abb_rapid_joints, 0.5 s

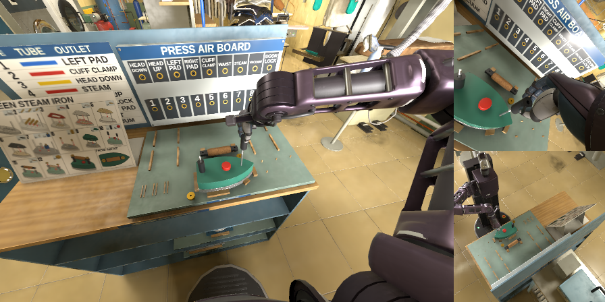R joints 125 45 -112 127 -106 70 -99, 460 -99 220, 0 0 -100, 100 8 0, 14, tips 13 26 104, 21 52 105, 5 52 105, -9 36 47, -18 35 43. Torso joints 730. Base. Head -6 47. Camera 130 -11 521, 68 -7 -73, -10 -99 0
MoveAbsJ [124.6,44.7,-112.1,126.8,-106.1,69.5,-98.7], vmax, fine, tool0;
g_MoveTo 13.6;
Set_thumb [13.2,25.8,104.4];
Set_index [20.6,51.9,105.5];
Set_middle [5.1,52.2,104.8];
Set_ring [-8.7,36.1,46.7];
Set_little [-18.4,35.5,42.9];
Set_torso [730.3];
Set_base [0.0,0.0,0.0];
Set_head [-6.0,47.1];

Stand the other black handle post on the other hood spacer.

MoveAbsJ [123.3,44.3,-112.6,127.4,-108.0,69.2,-97.2], vmax, fine, tool0;
g_MoveTo 0.5;
Set_thumb [15.3,39.3,100.2];
Set_index [18.7,42.8,102.4];
Set_middle [5.0,46.4,102.6];
Set_ring [-9.0,35.4,47.1];
Set_little [-17.9,34.7,42.8];
Set_base [0.2,-0.2,0.0];
